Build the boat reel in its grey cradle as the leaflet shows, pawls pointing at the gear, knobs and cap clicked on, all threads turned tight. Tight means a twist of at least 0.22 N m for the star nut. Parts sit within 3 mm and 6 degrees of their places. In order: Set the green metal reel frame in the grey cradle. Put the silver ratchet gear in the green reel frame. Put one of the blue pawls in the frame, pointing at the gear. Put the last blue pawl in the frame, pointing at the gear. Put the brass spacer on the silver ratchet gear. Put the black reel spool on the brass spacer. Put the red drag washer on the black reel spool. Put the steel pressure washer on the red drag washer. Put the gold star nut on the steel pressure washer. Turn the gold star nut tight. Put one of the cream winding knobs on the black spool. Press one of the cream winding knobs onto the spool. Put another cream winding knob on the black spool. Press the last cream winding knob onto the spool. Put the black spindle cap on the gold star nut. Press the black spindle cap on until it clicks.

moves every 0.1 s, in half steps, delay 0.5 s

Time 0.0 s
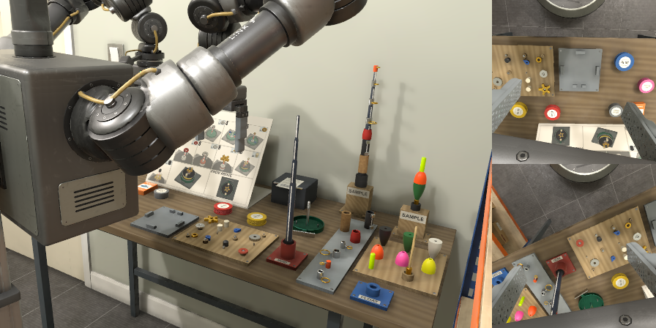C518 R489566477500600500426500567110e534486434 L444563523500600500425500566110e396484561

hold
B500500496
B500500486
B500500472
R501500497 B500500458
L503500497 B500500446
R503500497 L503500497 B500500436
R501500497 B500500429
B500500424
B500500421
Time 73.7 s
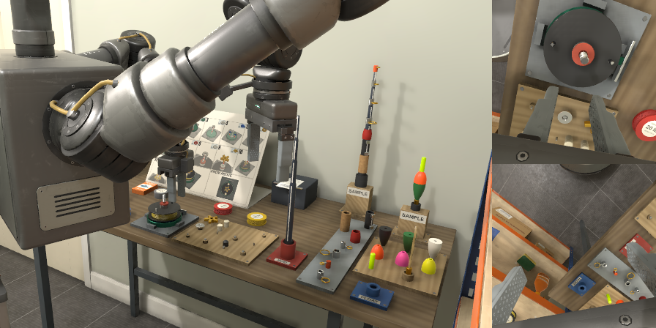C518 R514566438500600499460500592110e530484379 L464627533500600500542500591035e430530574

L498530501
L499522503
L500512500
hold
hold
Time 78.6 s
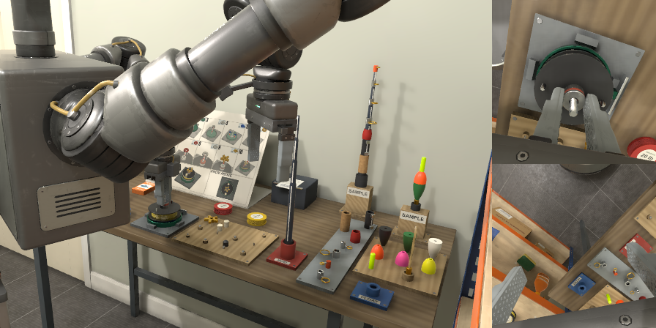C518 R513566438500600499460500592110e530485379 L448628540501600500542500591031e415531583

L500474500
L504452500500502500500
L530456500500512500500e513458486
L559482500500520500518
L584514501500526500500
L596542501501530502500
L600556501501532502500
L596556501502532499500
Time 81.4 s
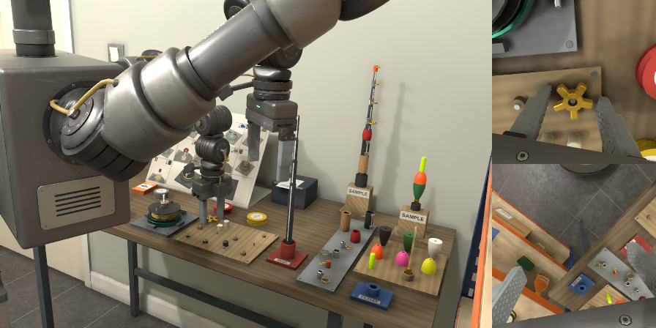C518 R513566438500600499460500592110e530484379 L482641541500600500574500568050e438539568

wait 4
L500486500
L496470500
L479452500500492500500
L458440497498482501500
L436434500498474501500
L425438499500470500500
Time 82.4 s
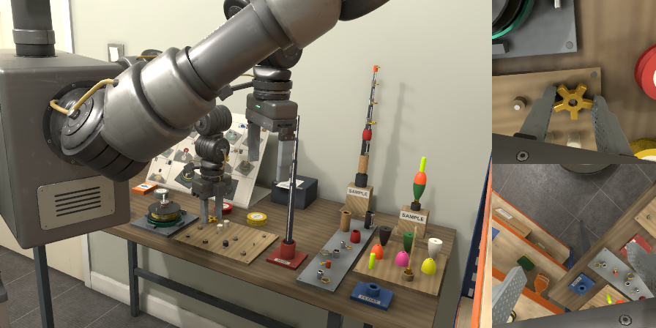C518 R513566438500600499460500592110e530484379 L482640541500600500574500568039e438539568

L420440499500468500500e442454531
L420442499498468501500e442452524
L420442499499468503500e439456526
L423444500499468503500e441458520
L435450501500472500500
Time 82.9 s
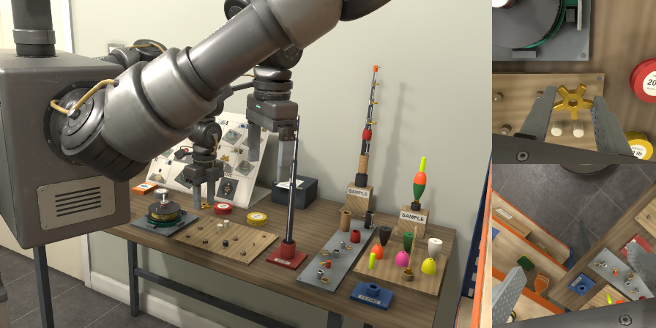C518 R513566438500600499460500592110e530484379 L471625541501600500562499579039e428529575

L452464498500480500500
L472480499
L491494500499496503500
L500500500
hold
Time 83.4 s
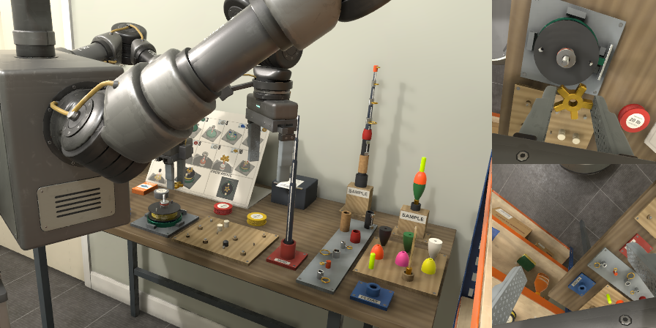C518 R513566438500600499460500592110e530485379 L452611541501600501538499593039e413518581

L500504500
L500520500
L500540500
L499552498
L500552500
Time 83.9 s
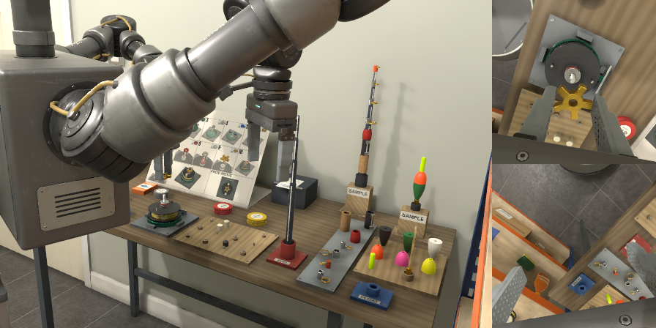C518 R513566438500600499460500592110e530485379 L448609541500600500533500594039e411516582

L502542499
L500532500
L499528498
L500526500
L500516500
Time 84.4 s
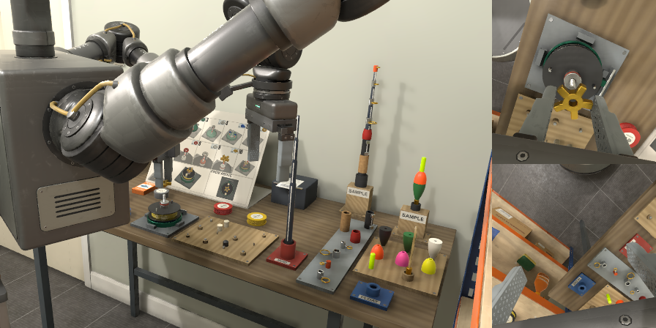C518 R513566438500600499460500592110e530485379 L448617541500600500533500594039e413524583

hold
hold
L500502500500544500500
L502502499500586500500e504496498
L502502499500610500500
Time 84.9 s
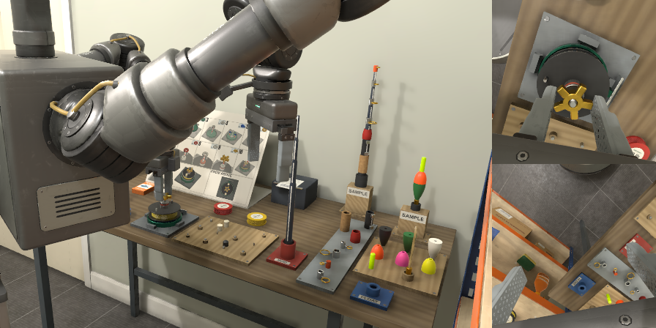C518 R513566438500600499460500592110e530485379 L448625540500600500533500594039e415530583

L502502499500610500500
L502502499500610500500e502496499
L502500499500612500500
L499502498500614500500
L499502498500610500500
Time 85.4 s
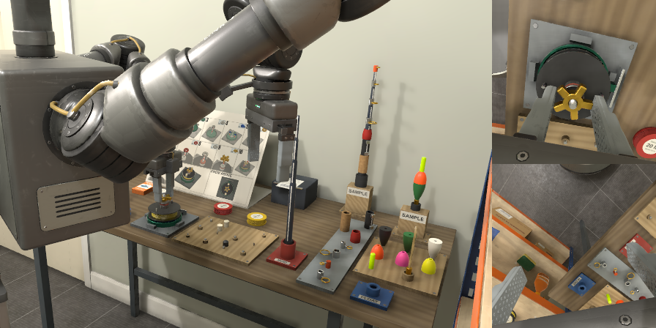C518 R513566438500600499460500592110e530485379 L448625540500600500566500575039e415529583

L499502498500610500500e502494499
L499502498500610500500
L498502496500610500500
L498502496500610500500
L496502497500612500500e502496499
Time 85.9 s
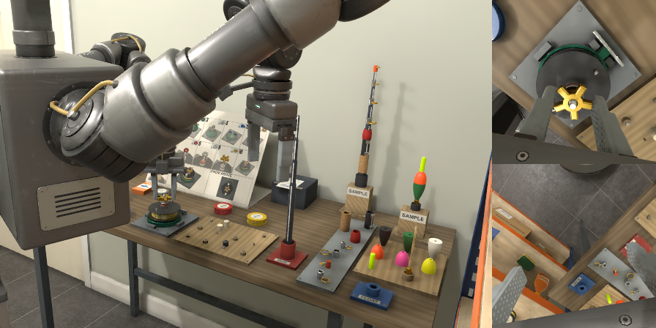C518 R513566438500600499460500592110e530485379 L449625540500600500599500486039e415529583

L497500499500610500500
L497502499500610500500
L497502499499610498500
L497502499499610498500e499496498
L497502499502610499500
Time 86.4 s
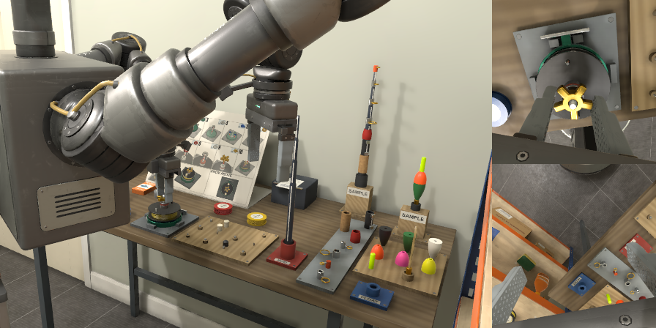C518 R513566438500600499460500592110e530485379 L449625540500600500535500406039e416528582

L497502499502612499500
L498502501500610500500
L498502501500610500500e500496500
L498502501502612499500
L498502501502610499500
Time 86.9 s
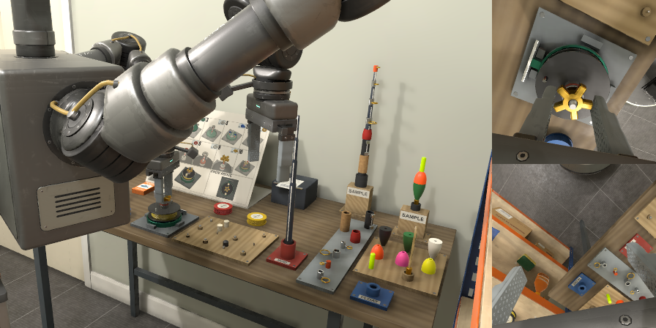C518 R513566438500600499460500592110e530485379 L448625540500600500451500413039e416527582

L498502501500610500500
L498502501499610498500e499496498
L498500501499602498500
L498500501500568500500
hold
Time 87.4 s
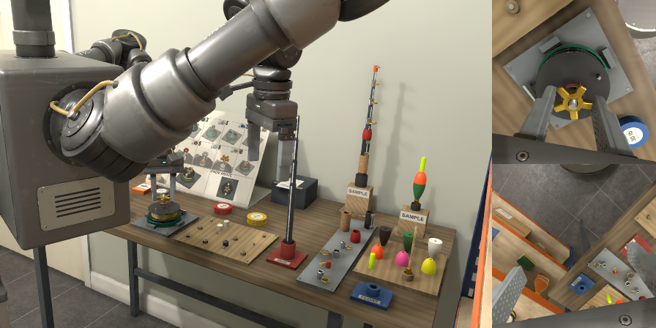C518 R513566438500600500460500592110e530485379 L448625540500600500400500493039e416527582

hold
hold
L500500500499500498511
hold
hold
